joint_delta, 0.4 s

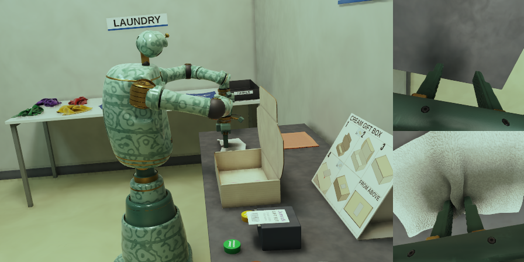R joints 83 9 -96 90 107 -99 114, 426 13 19, -1 -1 -100, -1 -100 1, 20. L joints 97 56 -97 109 119 -101 -6, 455 271 112, 0 0 -100, -100 1 0, 50. Torso joints 337. Base. Camera 269 -1857 638, 1 96 -27, 100 -3 -8

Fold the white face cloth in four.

R496502499501494504499486 L500500500499501500499500 B500500500
